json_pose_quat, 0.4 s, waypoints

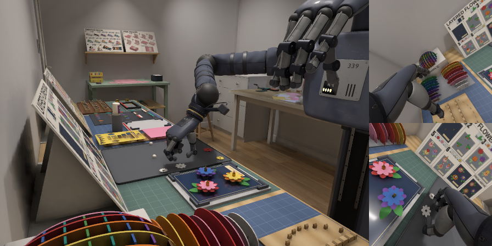R 552 -197 26, 0 0 -100, 100 8 0, 21, tips 16 21 106, 17 71 107, 6 44 73, -10 40 65, -22 39 58. L 563 206 315, 0 0 -100, -100 0 0, 96, tips 15 12 123, 21 -106 124, 4 -106 125, -13 -107 122, -28 -104 102. Base. Camera 896 445 345, -46 -85 -26, -88 48 2
{"right": {"position": [0.552, -0.197, 0.026], "rotation": [0.000, -0.678, -0.735, 0.001], "gripper": 0.021, "thumb": [0.016, 0.021, 0.106], "index": [0.017, 0.071, 0.107], "middle": [0.006, 0.044, 0.073], "ring": [-0.010, 0.040, 0.065], "little": [-0.022, 0.039, 0.058]}, "left": {"position": [0.563, 0.206, 0.315], "rotation": [0.000, 0.707, -0.707, 0.000], "gripper": 0.096, "thumb": [0.015, 0.012, 0.123], "index": [0.021, -0.106, 0.124], "middle": [0.004, -0.106, 0.125], "ring": [-0.013, -0.107, 0.122], "little": [-0.028, -0.104, 0.102]}, "base": [0.000, 0.000, 0.000]}

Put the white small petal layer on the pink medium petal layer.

{"right": {"position": [0.552, -0.197, 0.022], "gripper": 0.022, "thumb": [0.017, 0.021, 0.107], "index": [0.017, 0.072, 0.108], "middle": [0.006, 0.044, 0.074], "ring": [-0.010, 0.040, 0.066], "little": [-0.021, 0.039, 0.059]}}
